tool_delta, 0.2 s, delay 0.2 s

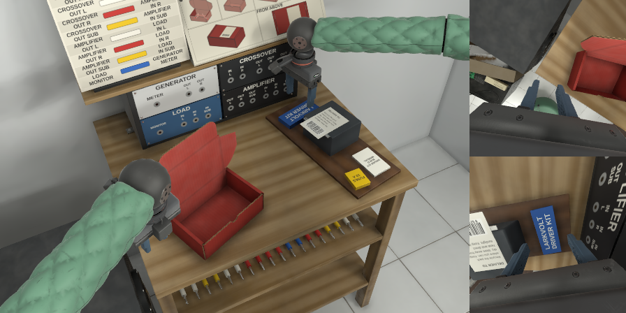R 141 880 1067, 0 100 0, -62 0 79, 76. L -213 797 528, -12 99 12, 70 0 72, 34. Base. Camera 968, -4 73 69, 100 6 0

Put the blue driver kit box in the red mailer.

R501499566501500502497 L501500501500500500500 B500500500
